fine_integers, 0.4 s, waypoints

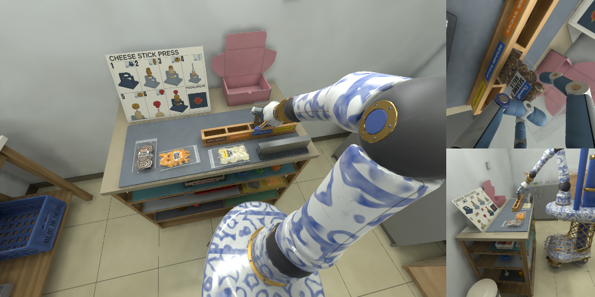R 547 1 922, 64 15 -75, 73 19 66, 62, tips 0 29 102, 39 22 146, -39 22 147. Base. Camera 13 154 1437, 58 2 -82, 4 -100 0
54657,65,92156,15834,20466,7610,6227,0,2858,10243,3869,2178,14646,-3875,2173,14672,0,0,0

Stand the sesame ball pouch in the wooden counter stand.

54483,40,90832,15838,20458,7611,6030,0,2851,10233,3733,2213,14685,-3697,2110,14647,-6,-4,0
